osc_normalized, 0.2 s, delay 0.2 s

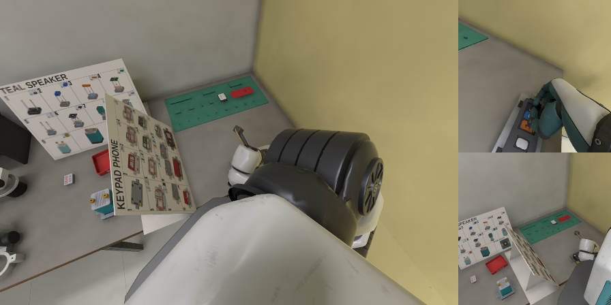R 168 -409 21, 23 -13 -96, -46 -89 0, 1, tips 18 34 106, 18 56 109, 7 44 68, -10 41 61, -22 40 55. Base. Head -50 60. Camera 31 -55 684, 32 -38 -87, -76 -64 0

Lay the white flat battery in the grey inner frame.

[0.000, 0.000, 0.000, 0.000, 0.000, 0.000, 0.88, 0.000, 0.019, -0.005, -0.006, 0.013, 0.000, 0.000, 0.000, 0.013, -0.002, 0.002, 0.011, -0.002, 0.000, 0.013, 0.000, 0.000, 0.000, 0.000, 0.000]
